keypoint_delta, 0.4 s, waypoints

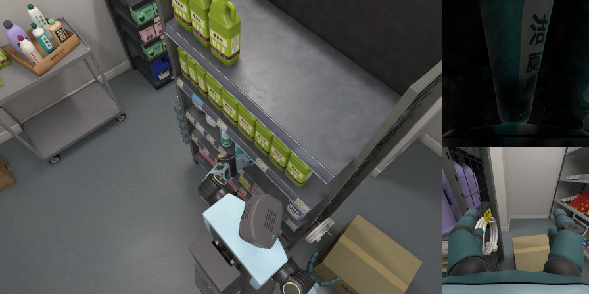R 423 1550 219, 77 0 64, 64 0 -77, 112, tips 19 -67 131, 19 67 130, -19 67 130, -19 -67 131. L 415 1560 913, 87 0 49, 49 -1 -87, 54, tips 19 35 131, 19 -36 131, -19 -36 131, -19 34 131. Base. Camera 1655, -3 88 48, 100 3 0

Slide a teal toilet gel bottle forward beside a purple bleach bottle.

R500500500t500499500i500500500r500500500 L500495501493500513509500486t500478495i500536488m500535488r500465489 B500500500
